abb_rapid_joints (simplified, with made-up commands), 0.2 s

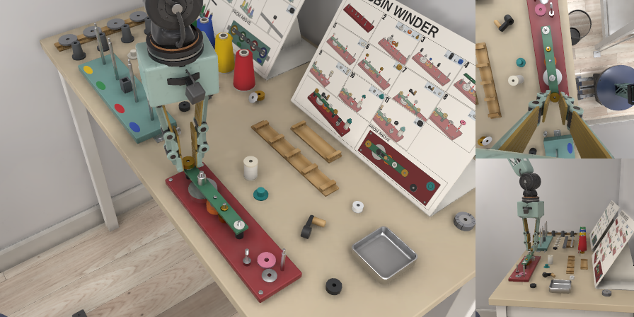R joints 17 32 116 0 32 88, 670 -197 894, 0 0 -100, -96 27 0, 24. Torso joints 57. Camera 358 -846 1602, 39 59 -71, 83 -56 -1
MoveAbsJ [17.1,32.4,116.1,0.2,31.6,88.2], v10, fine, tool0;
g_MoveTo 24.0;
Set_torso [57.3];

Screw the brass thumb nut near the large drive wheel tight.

MoveAbsJ [17.1,32.4,116.1,0.2,31.7,108.6], v10, fine, tool0;
g_MoveTo 14.2;
